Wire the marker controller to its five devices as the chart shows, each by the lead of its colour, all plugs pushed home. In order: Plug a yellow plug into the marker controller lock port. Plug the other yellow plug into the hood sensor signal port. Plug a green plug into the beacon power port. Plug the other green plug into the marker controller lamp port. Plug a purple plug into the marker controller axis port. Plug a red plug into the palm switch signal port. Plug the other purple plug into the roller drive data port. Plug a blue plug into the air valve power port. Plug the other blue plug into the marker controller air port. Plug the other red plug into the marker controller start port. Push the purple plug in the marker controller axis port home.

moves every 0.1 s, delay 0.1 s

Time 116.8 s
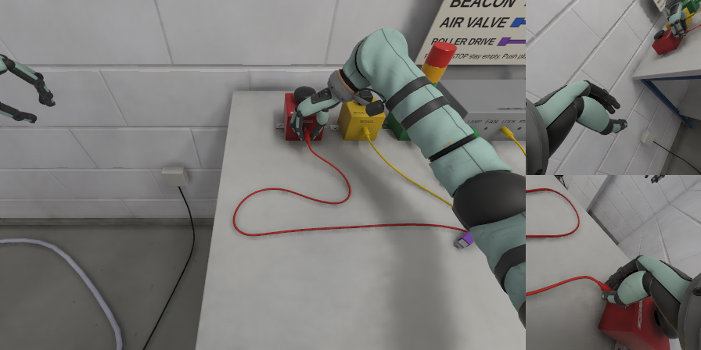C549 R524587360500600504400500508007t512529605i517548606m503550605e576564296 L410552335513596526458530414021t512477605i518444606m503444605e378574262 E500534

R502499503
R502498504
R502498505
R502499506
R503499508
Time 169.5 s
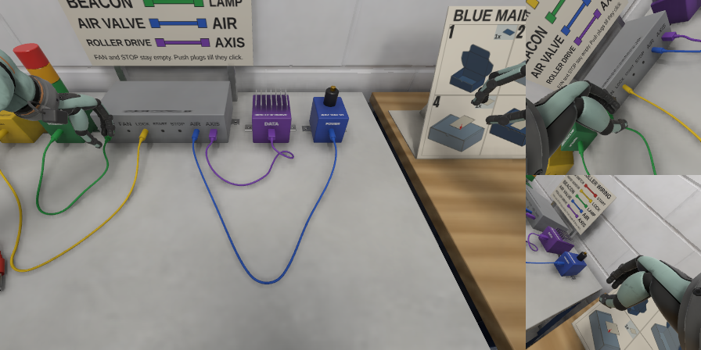C549 R586552333479588543463452579021t513523604i518557606m504556605e626571244 L418577347502600500483500401021t513478605i518444606m503443606e372545263 E500534

L473499496500472501500
L472499496500472501500
L472499495500473500500
L473499495500473500500
L473499496499473501500
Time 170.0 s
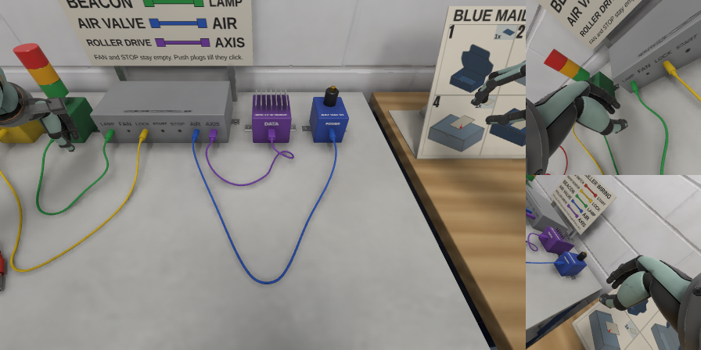C549 R586552333479588543463452579021t513523604i518557606m504556605e626571244 L401577345502600501539500408021t513478605i518444606m503443606e370541259 E500534

L473499496499473501500
L473499495500472500500
L473499495500472500500
L473499496499473501500
L473500496499473501500
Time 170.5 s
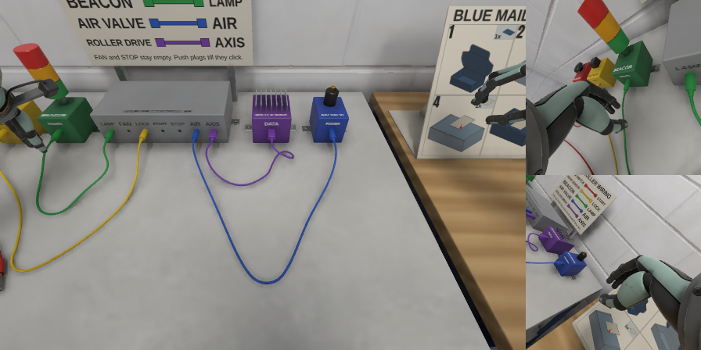C549 R586552333479588543463452579021t513523604i518557606m504556605e626571244 L386578343501600501580500440021t513478605i518444606m503443606e371539260 E500534

L473500496500473500500
L473499495500473500500
L473499495499473501500
L473499496499473501500
L473500496500472501500
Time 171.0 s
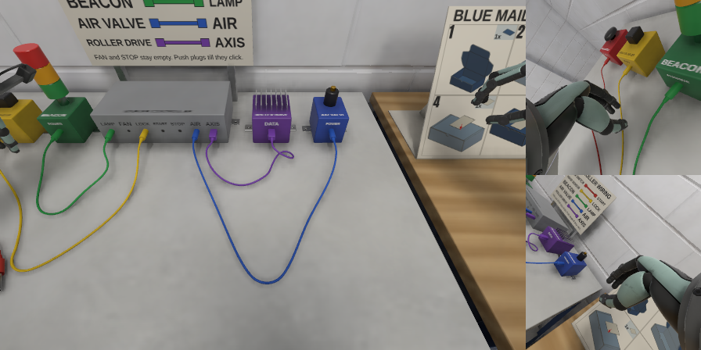C549 R586552333479588543463452579021t513523604i518557606m504556605e626571244 L371578341500600500599500488021t513478605i518444606m503443606e374539265 E500534

L473500496500472500500
L473499495500473500500
L473499495500474501500
L476499496500476501500
L486499497500485500500e511498514
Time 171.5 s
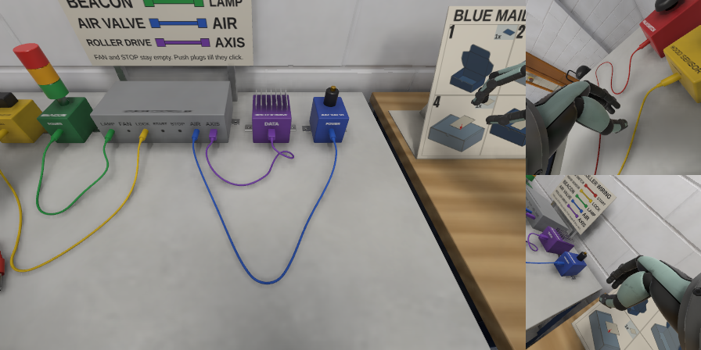C549 R586552333479588543463452579021t513523604i518557606m504556605e626571244 L355578339500600500592500539021t513478605i518444606m503443606e379538272 E500534

hold
hold
hold
hold
hold
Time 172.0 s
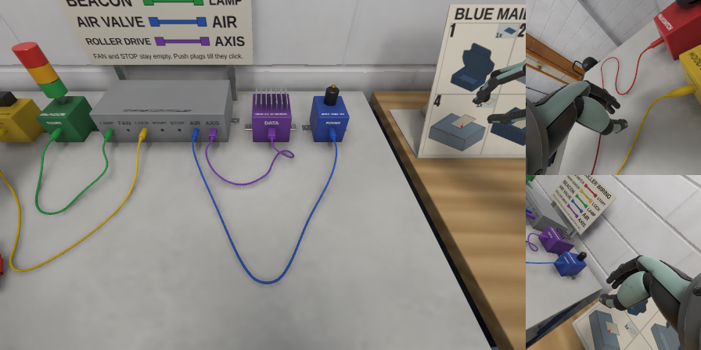C549 R586551333479588543463452579021t513523604i518557606m504556605e626570244 L353578339500600500588500547021t513478605i518444606m503443606e381537275 E500534

L501499499
L502499499
hold
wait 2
B497498500
B489493500
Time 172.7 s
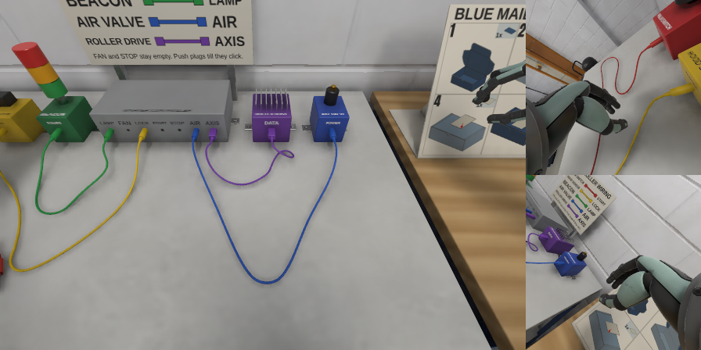C549 R586551333479588543463452579021t513523604i518557606m504556605e626570244 L354578339500600500588500547021t513478605i518444606m503443606e381537275 E500534

B478486500
B468479500
B460473500
B454469500
B450467500
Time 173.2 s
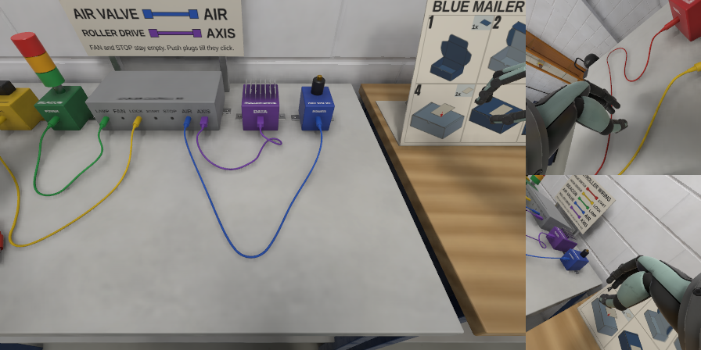C549 R586551332480588543463452579021t513523604i518557606m504556605e627570242 L354578338500600500588500547021t513478605i518444606m503443606e381536273 E500534

B449466500
B450466500
B453468500
B459473500
B467478500
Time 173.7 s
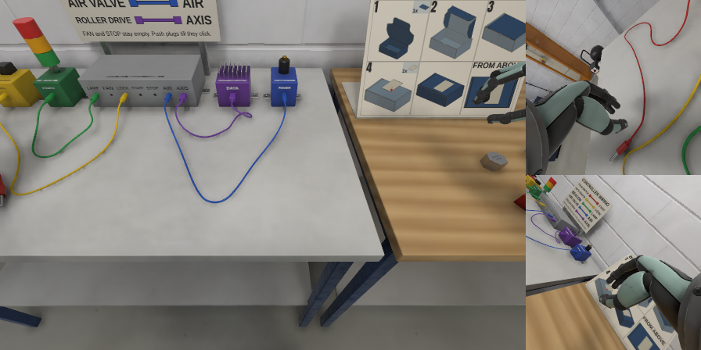C549 R586551333479588543463452579021t513523604i518557606m504556605e627570242 L354578339500600500588500547021t513478605i518444606m503443606e383537273 E500534

B477484500
B487492500
hold
hold
hold
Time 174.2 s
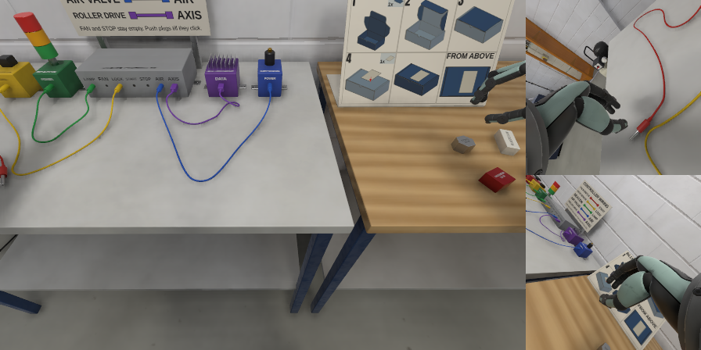C549 R585552334479588543463452579021t513523604i518557606m504556605e625571245 L353578339500600500588500547021t513478605i518444606m503443606e381538276 E500534

hold
hold
hold
hold
hold
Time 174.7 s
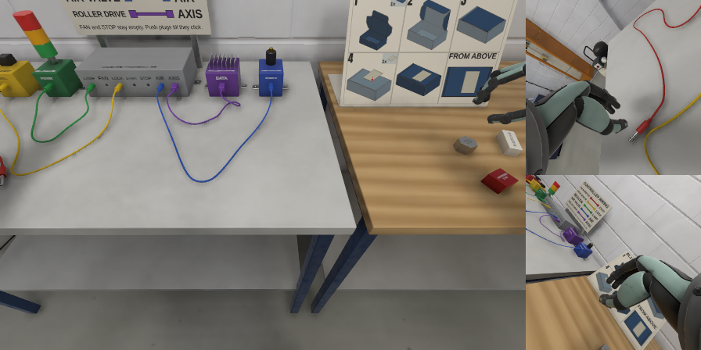C549 R586551333479588543463452579021t513523604i518557606m504556605e626570244 L354578339500600500588500547021t513478605i518444606m503443606e381537275 E500534

L502514501500499500500i500501500m501501500
L505527503500497500500t500495499i500504499m501503499
L505530504500497500500t500498500i500503500
L503527503500498500500t500498500i500502500
L501521500t500495499i499504499m500502499
